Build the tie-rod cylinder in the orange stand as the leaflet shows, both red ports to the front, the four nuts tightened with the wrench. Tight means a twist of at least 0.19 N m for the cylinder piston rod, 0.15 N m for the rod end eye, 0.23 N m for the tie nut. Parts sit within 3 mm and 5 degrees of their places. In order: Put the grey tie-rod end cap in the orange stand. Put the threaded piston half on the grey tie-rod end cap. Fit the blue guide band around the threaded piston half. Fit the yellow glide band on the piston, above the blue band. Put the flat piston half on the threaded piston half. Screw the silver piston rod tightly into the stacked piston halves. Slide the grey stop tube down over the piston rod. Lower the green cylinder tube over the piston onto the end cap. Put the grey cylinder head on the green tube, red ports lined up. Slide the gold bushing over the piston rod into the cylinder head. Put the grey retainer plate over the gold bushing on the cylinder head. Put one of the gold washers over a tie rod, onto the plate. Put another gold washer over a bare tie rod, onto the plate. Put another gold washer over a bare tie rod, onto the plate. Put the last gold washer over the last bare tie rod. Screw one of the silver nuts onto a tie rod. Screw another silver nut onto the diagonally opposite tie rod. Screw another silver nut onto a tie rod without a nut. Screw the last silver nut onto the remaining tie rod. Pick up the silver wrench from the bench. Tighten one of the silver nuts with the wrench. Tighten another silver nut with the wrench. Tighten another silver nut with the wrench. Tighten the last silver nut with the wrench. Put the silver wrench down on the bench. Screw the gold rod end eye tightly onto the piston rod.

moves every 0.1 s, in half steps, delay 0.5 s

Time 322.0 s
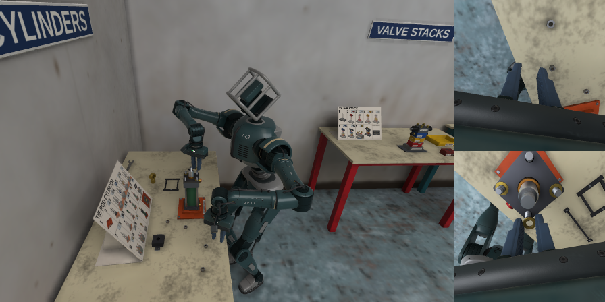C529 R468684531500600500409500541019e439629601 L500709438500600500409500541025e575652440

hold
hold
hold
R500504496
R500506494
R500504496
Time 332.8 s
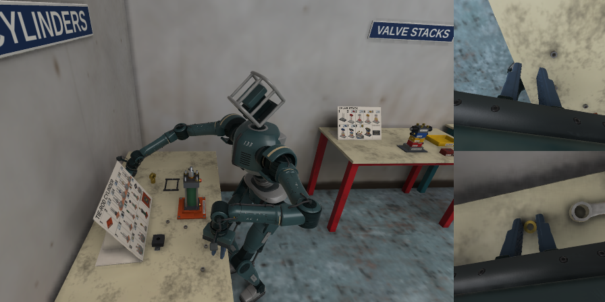C529 R347742572447585494490500599022e437669610 L500709419500600500409500541025e575652420

hold
hold
R507480495499488498500
R519450488499474498500
R537426474500454500500
R558422458500438500500
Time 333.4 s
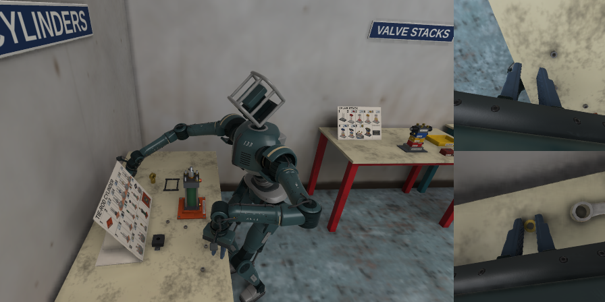C529 R347742572447585494490500599019e437669609 L500709419500600500409500541025e575652420

R571424453498430501500
R575426451498428501500
R579426450500426500500
R580428449499426498500
R583430450499426498500
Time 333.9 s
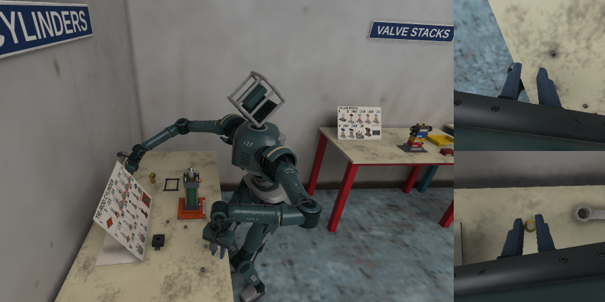C529 R355728566452585478459500591019e439662622 L500709419500600500409500541025e575652420

R584430452500426500500
R586432451500428500500e496480495
R588436452499428498500e491482484
R592440450499426498500e490484476
R593444452499426498500
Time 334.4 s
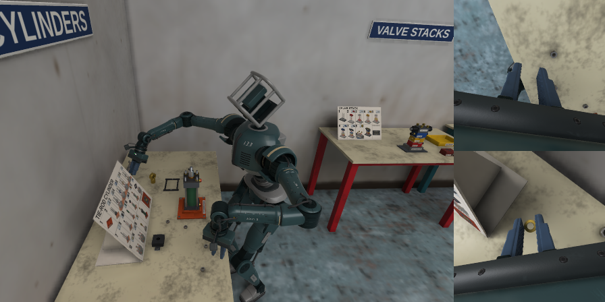C529 R377709553477585452410500544019e443657632 L500709419500600500409500541025e575652420

R595448452499426498500
R595450453499426498500
R597456453500426500500
R597462453500428500500
R598468454499428498500
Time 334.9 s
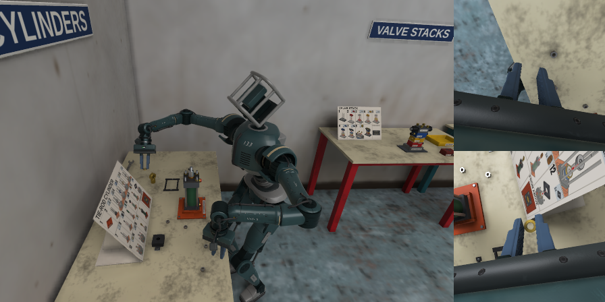C529 R399693542508585448401499484019e442653630 L500709419500600500409500541025e575652420

R598472454499428498500e486482421
R598476454500428500500
R596480455500430500500
R589490458499432498500
R579504465499440498500
